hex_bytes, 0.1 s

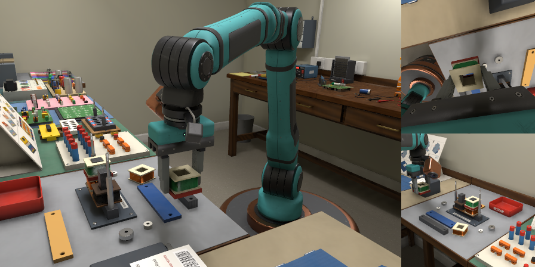R -36 281 567, -3 100 6, -87 0 -49, 55. Base. Camera 390, 0 31 95, 100 -1 0

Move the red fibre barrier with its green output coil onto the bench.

80E8058EB800800800878800800800
